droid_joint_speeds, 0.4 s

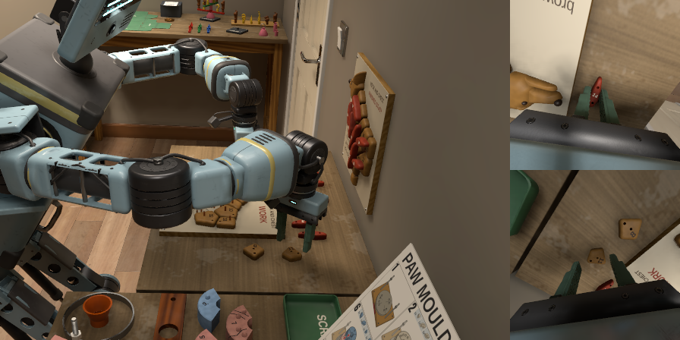R joints 130 34 -99 75 98 -87 -14, 616 -232 48, 0 0 -100, -81 58 0, 53. L joints 125 38 -95 103 92 -87 68, 511 171 17, 0 0 -100, -7 100 0, 17. Torso joints 353. Camera 465 -1131 695, 6 88 -47, 100 -4 6

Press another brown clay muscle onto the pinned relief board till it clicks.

[-0.07, -0.01, -0.08, 0.01, -0.03, 0.13, 0.01, 0.52, 0.00, 0.00, 0.00, 0.00, 0.00, 0.00, 0.00, 1.00, -0.002]
